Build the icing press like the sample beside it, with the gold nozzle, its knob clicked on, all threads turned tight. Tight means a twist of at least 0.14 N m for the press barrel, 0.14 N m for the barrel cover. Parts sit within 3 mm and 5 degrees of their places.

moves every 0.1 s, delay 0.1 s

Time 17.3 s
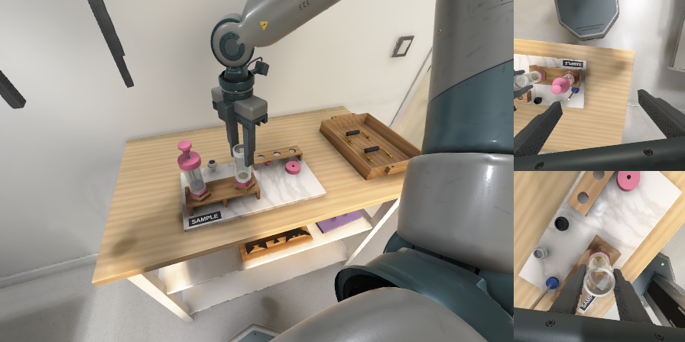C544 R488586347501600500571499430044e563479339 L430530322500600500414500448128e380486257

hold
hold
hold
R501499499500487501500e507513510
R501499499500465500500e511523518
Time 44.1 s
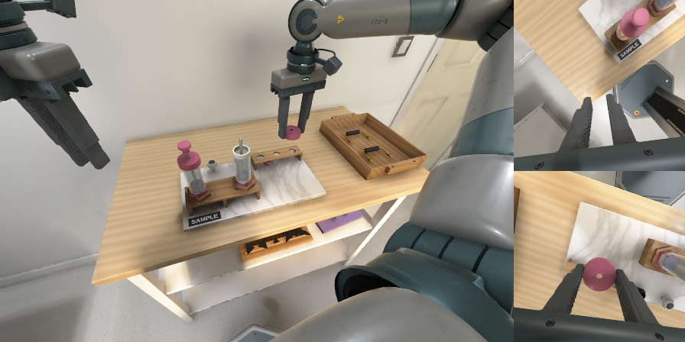C544 R519577367500600500413501450054e598503342 L427556311500600500598500479024e384471239

R450467465500479500500
R448471464500480500500
R447474464499482500500
R451481467499485501500
R458490471499489501500
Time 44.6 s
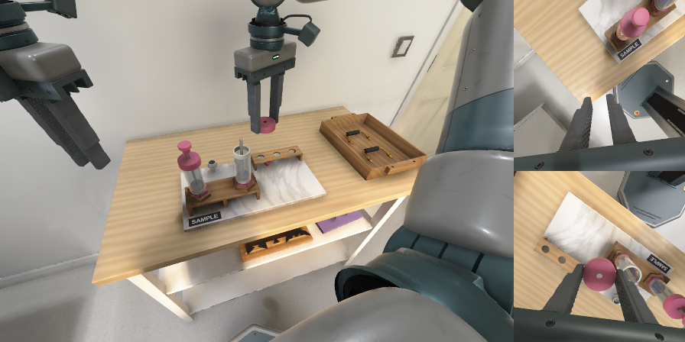C544 R498564354501600501432501427054e580489343 L428556311500600500598500479024e384471239

R469500478500493501500
R482507486500496500500
R491508493
R497506497
hold
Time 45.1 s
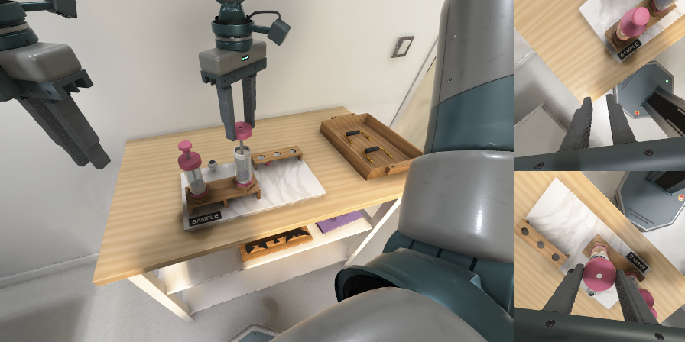C544 R487565347501600500439501421054e571487344 L428556311500600500598500479024e384471239

R500500499500500501500
hold
hold
R500504499
R500510500
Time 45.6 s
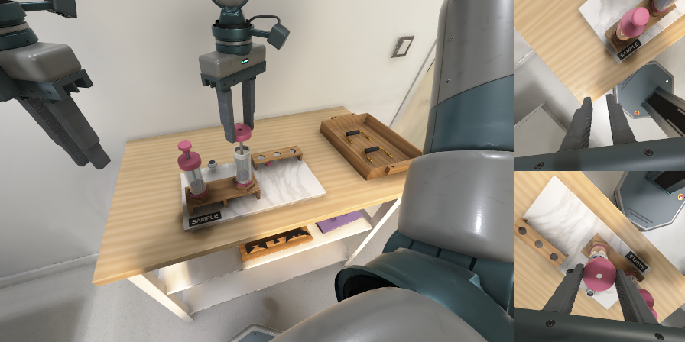C544 R487566347500600500439500421054e572487344 L428556311500600500598500479024e384471239

R500517500
R500521500e496511509
R500522499e496512509
R500522499
R501517498
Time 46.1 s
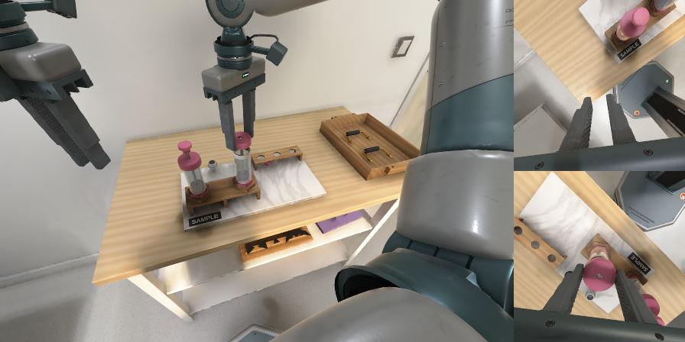C544 R487574347500600500439500421054e571491346 L428556311500600500598500479024e384471239

R500513498500502500500
R500508498500511500500
R500505499500524500500
R500504499500543500500
R500501499500557500500
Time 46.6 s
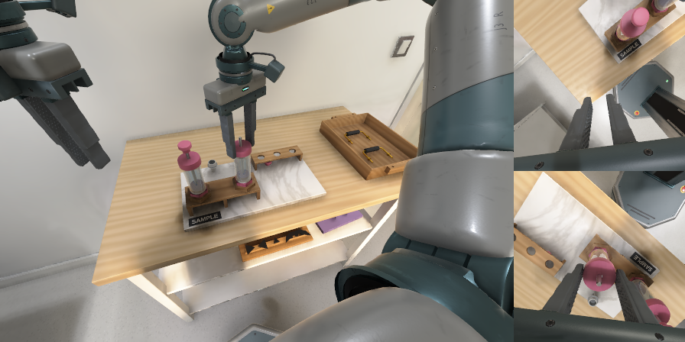C544 R487578347500600500427500432054e570489346 L428556311500600500598500479024e384471239

R500501499500567500500e492481488
R500501499500570500500
R500501499499571500500
R500501499499571500500
R500501499500572500500e489479484
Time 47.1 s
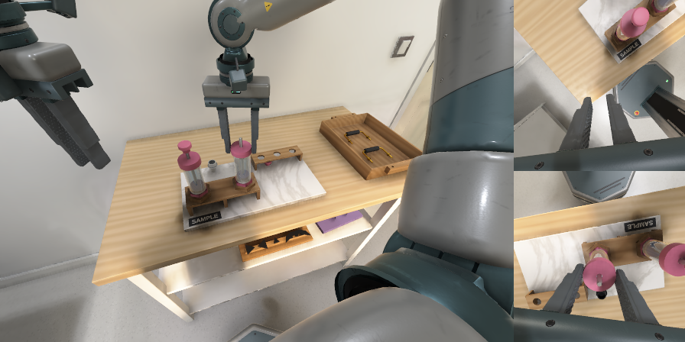C544 R487579347500600500402500522054e567480339 L428556311500600500598500479024e384471240

R500501499500572500500e492486489
R501501498500572500500e495494495
R501501498500571500500e498498499
R501501498500571500500e499500501
R500501498499571500500e498501502
